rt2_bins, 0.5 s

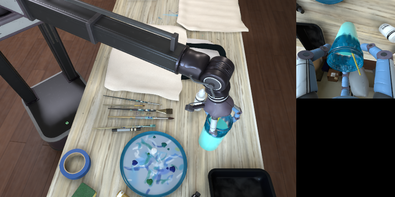R 1000 396 185, 20 15 -97, -43 90 5, 81, tips 0 -48 147, 44 25 147, -41 22 147. Camera 1132 -1 862, -45 32 -83, 61 79 -2

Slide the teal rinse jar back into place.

0 128 128 126 128 128 128 137 128 128 128 129 127 127 127 128 129
